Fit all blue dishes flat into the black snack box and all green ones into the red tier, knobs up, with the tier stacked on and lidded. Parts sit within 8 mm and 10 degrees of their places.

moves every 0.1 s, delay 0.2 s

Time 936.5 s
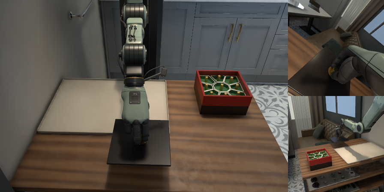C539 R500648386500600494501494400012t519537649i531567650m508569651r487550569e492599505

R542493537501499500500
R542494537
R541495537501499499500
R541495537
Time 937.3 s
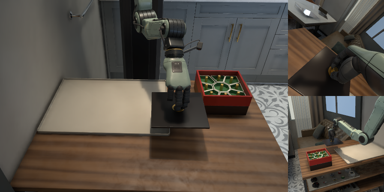C539 R536643418500600495503495400011t519537649i532567649m508569650r487551568e504612529

R541494537501499499500
R541495537
R542495537501498500500
R542494537
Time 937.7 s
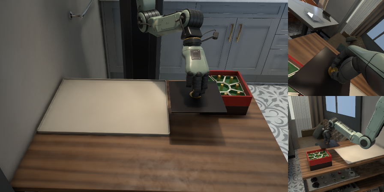C539 R554640434500600494504494400011t519537649i532567649m508569650r487551568e508614537

R541494537
R540496536
R539499534501499500500
R534502530
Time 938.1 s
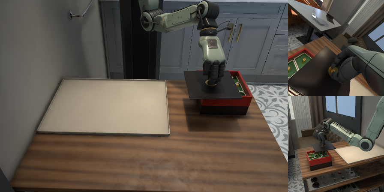C539 R572638450500600494505494400011t519537649i532567649m508569650r487551568e513615543

R527505524
R518508516
R510509510501499499500
R504506505
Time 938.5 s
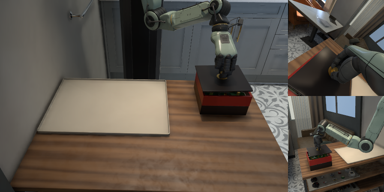C539 R584640460500600495506495400011t519537649i532567649m508569650r487551568e516615546

hold
Rt502526491i497490496r500501500
hold
R500499500
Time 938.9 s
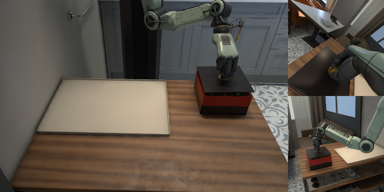C539 R585642462501600495507495400011t519537649i531567649m508569650r487551568e516615547

R500500500
R500501500500501501500
R501502500500501502500
R501502499499501502500
R500503499
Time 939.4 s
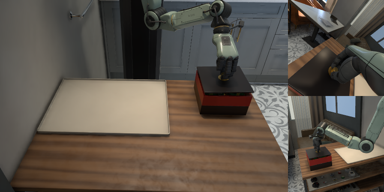C539 R586643462500600495506495400012t519538649i531568650m508569650r487552568e517615547

R500504500
R499504500
R499504500
R500503500
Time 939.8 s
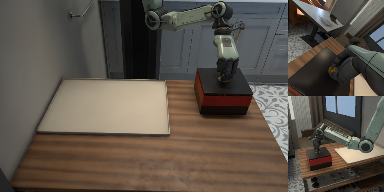C539 R586645462498600495505495400012t519538649i531568650m508569650r487552568e517615547

R500501501
hold
hold
Rt501525491i498490496
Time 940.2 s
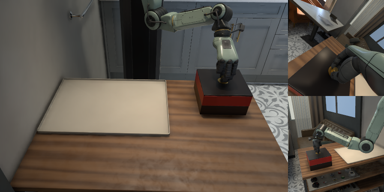C539 R586646462498600495505495400012t519538649i531568650m508569650r487552568e517615547

R500500500t500512496i499495498m500493497
Rt500499500i499500500m500499500
R500500500i500501500m500501500
Ri500501500
Rt500500499i500501500m500501500
Rt500499500i500501500m500501500
Rt500496500i500506500m500506500r500499501
Rt500492500i500511500m500512499r500498506
Rt500494500i500510500m500510499
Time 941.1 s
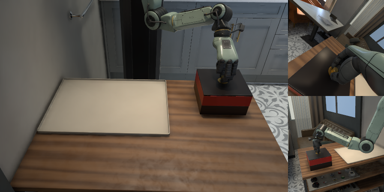C539 R586647462498600495505495400018t519534649i531570650m508572651r487552568e517615547

Rt500498500m500505499r500499507
Rt500502500r500499506
Rm500499500r500499505
hold
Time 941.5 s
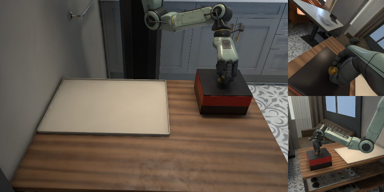C539 R586647462498600495505495400034t519528649i531581650m508583650r487550574e517615547

hold
Rr500500501
hold
R500495500
R500487500
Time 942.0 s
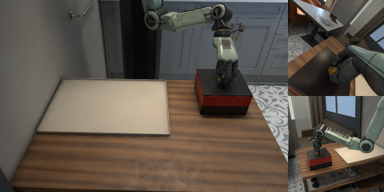C539 R586647462498600495505495400032t519530649i531581650m508582650r487549580e517615547

R497477502
R494468506
R490462511
R487459515
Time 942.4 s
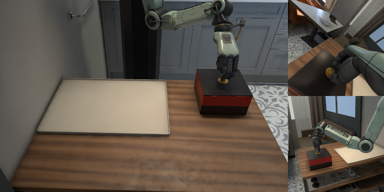C539 R585637463499600494505494400032t519530649i531581650m508582650r487549580e518615546

R487462515
R488469513
R491477510501500501500
R495484506
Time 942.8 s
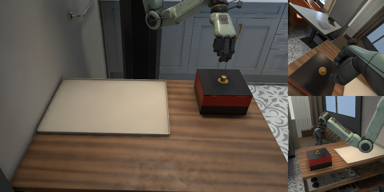C539 R579621469499600494505494400032t519530649i531581650m508582650r487549580e518615547

R498491503
R499497502
hold
hold
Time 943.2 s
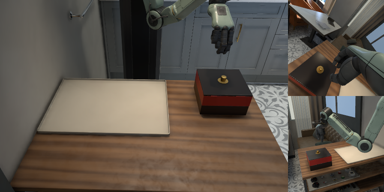C539 R577616471498600495505495400032t519530649i531581650m508582650r487549580e519614546

hold
hold
hold
hold
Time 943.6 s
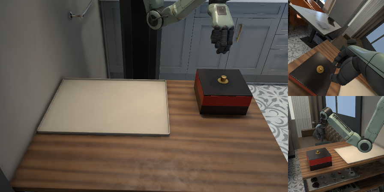C539 R577616471498600495506495400032t519530649i531581650m508582650r487549580e519614546

hold
hold
hold
hold
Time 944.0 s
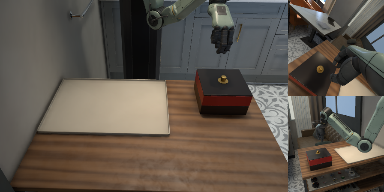C539 R577616471498600495506495400032t519530649i531581650m508582650r487549580e519614546

done
